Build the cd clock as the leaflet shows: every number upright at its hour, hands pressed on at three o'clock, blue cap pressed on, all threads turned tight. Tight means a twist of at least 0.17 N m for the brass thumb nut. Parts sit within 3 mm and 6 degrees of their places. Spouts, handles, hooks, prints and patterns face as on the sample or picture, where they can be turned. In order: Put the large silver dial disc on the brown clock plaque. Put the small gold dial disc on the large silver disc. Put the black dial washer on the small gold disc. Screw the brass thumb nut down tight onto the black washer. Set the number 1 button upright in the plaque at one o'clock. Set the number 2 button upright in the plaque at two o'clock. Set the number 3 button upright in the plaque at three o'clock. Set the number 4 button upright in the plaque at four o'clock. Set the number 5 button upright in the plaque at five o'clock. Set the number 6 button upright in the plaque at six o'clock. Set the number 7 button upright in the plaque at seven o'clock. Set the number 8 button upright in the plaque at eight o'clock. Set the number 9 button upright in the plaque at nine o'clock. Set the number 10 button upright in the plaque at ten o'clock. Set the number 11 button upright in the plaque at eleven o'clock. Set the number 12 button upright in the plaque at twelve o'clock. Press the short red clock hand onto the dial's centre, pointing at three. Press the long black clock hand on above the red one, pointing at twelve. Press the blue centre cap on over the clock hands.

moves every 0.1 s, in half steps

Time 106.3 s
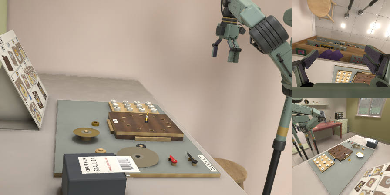C514 R585535619500600500540500408120e597502534

hold
B503501499
B511505495
B523510490
B535516485
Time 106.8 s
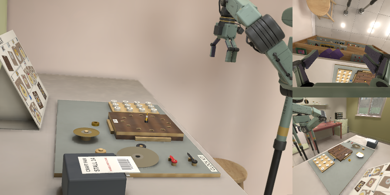C514 R582534618500600500538500408120e593502532

B546520481
B553523477
B559525475
B563526473
B563526473
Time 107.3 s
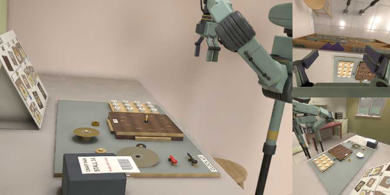C514 R560535605500600500530500405120e567502521

B562526473
B556524476
B550522479
B541518482
B530513487
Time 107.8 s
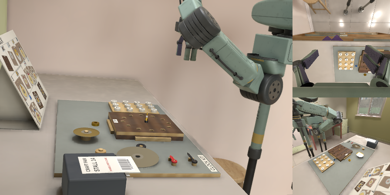C514 R540535596500600500522500403120e539502511

B519508491
hold
hold
hold
hold
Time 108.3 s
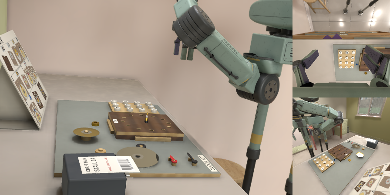C514 R538535596500600500521500402120e534502510

hold
hold
hold
R495504491500474500500
R488508480500446500500e526488473
R480514465500420500500e525500463
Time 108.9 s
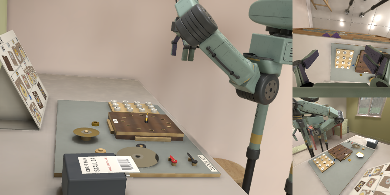C514 R537535594500600500538500407120e536500508

R473520456500404500500e528506453
R465526443500396500500e529518445
R462528435500398500500e544510441
R457530428500398500500e544518439
R455532422500396500500e546518441
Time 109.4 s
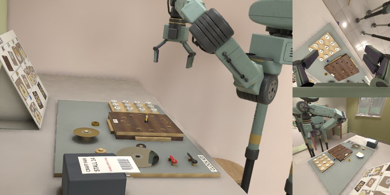C514 R528542579500600500595500470120e545503494

R452534419500394500500e553512444
R452534419500394500500e553512450
R453534422498396500500e544518457
R451536421500394500500
R451536421500396500500e542512467
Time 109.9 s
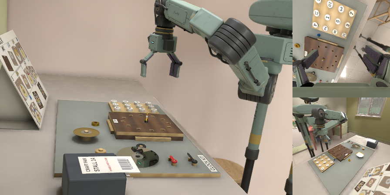C514 R515551559501600501580499560120e558508481

R453534422498398502500e534518470
R455536422498398500500
R453536422498396500500e531510478
R455536422500396502500e523520479
R455538428500396502500e520514484
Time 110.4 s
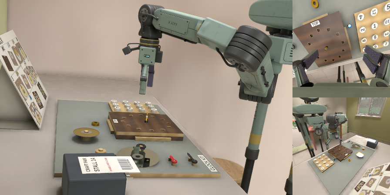C514 R505559541501600500510500600120e566512474

R460536434500396500500e514514488
R465532443498398500500e505520489
R473528454498412500500
R480524467500432500500
R490514483500460502500
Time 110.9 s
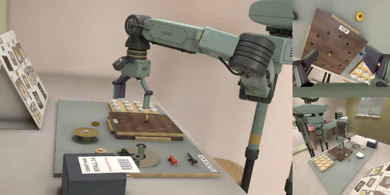C514 R495568525501600500428500569120e568514472

R497504496500484502500
R500500500
hold
R500500500
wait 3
R501486488500494500500
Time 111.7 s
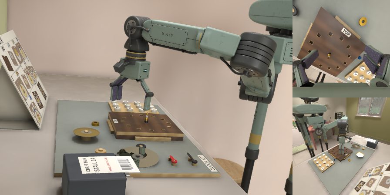C514 R495569525500600500423500564120e568514472

R504472470500488500500
R508470436500482500500
R514478407500478500500
R517490383500476500500
R518498371500476500500
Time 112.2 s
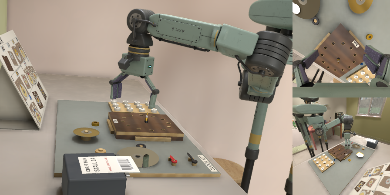C514 R497563507500600500414500551120e579512469

R517504365500476500500
R517508367498476500500e546520484
R518522373498476500500
R517540379498478498500
R512562401498478500500
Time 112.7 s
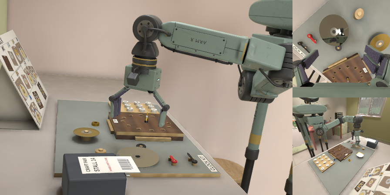C514 R502568474500600501405500532120e591518465

R509578427498478500500
R505576460498480500500
R502558484498484500500
R500530498498490502500
hold
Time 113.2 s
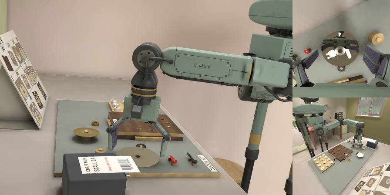C514 R503583464500600500402500517120e593525462

R500500500500500500500
hold
hold
hold
R502504502
